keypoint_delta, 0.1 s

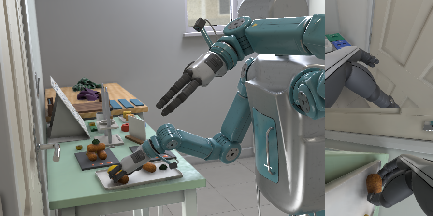R -169 512 1402, -52 65 55, -72 0 -69, 28, tips 15 25 124, 21 68 125, 4 69 125. L 3 159 881, -75 65 13, 14 -3 99, 96, tips 15 12 123, 21 -106 124, 4 -106 125. Base. Camera 537, -1 20 98, 100 5 0

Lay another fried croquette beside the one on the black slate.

R500500500488500488512500512t501508499i500495500m500497500
